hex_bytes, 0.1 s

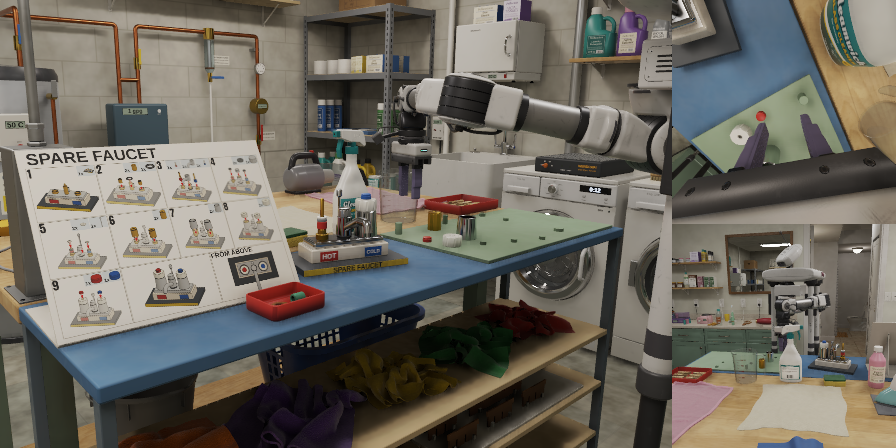R 182 227 1441, 0 100 -1, -42 1 91, 46. Base. Camera 1208, 0 21 98, 100 -1 0

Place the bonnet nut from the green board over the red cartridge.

6F087784B80080080095A800800800
